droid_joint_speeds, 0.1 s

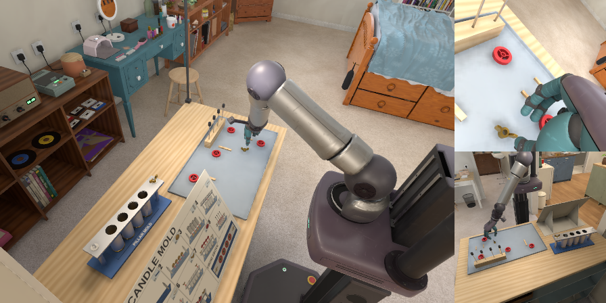R joints 13 65 -35 97 -42 -4 94, 452 -383 74, 0 0 -100, 28 -96 0, 27, tips 15 26 124, 24 67 125, 6 68 125, -10 40 66, -21 39 60. Torso joints 859. Base. Camera 279 539 891, 20 -69 -70, -93 -35 8

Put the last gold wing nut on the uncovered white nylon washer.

[-0.06, 0.30, -0.06, -0.15, 0.16, -0.09, 0.06, 0.72, 0.000, 0.000, 0.000, 0.000, 0.000, 0.000, 0.000, 0.000, 0.000, 0.000, 0.000, 0.000, 0.000, 0.000, 0.000, 0.000, 0.000, 0.000, 0.00]
